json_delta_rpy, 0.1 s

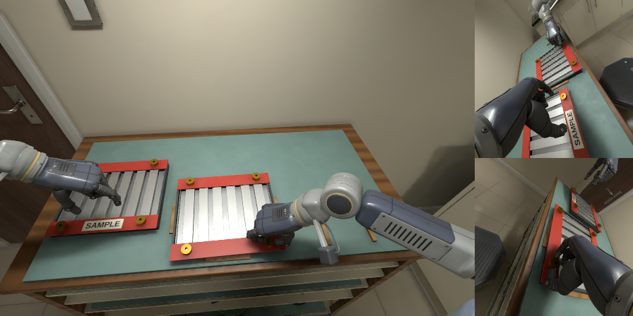R 351 -103 895, 0 0 -100, 21 98 0, 12, tips 18 27 107, 18 66 108, 6 44 74, -10 41 66, -21 39 60. L 419 288 1005, 0 -1 -100, -16 99 -1, 47, tips 15 -4 123, 15 -89 124, 7 -43 74, -10 -40 66, -22 -39 60. Base. Camera 113 -5 1456, 69 -6 -72, -8 -100 0

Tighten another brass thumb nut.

{"right": {"rotation": {"roll": 0.0, "pitch": 0.1, "yaw": -1.0}, "grip": 0.10, "thumb": {"thumb_x": 0.2, "thumb_y": 1.4, "thumb_z": 0.0}, "index": {"index_x": 0.2, "index_y": 0.0, "index_z": 1.1}}}
